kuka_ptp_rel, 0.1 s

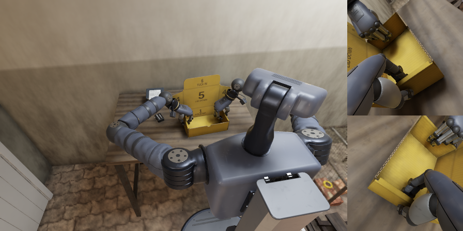R joints 68 35 -69 90 89 -78 -44, 525 -113 37, 2 -19 -98, -5 98 -19, 4, tips 16 36 123, 22 55 122, 6 55 120, -10 43 53, -22 42 50. L joints 77 44 -85 95 106 -58 -46, 512 110 44, 1 0 -100, -3 100 0, 3, tips 15 -35 124, 22 -53 125, 6 -53 124, -10 -43 56, -22 -41 51. Torso joints 663. Base. Camera -278 274 873, 72 -9 -69, -16 -99 -4

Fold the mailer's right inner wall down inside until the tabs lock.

R: PTP_REL {A1 -0.05, A2 0.12, A3 0.03, A4 0.17, A5 -0.02, A6 0.00, A7 0.05}
R: GRIP(0.5)
R: SET_index({index_x 0.6, index_y 1.2, index_z 0.6})
L: GRIP(0.0)
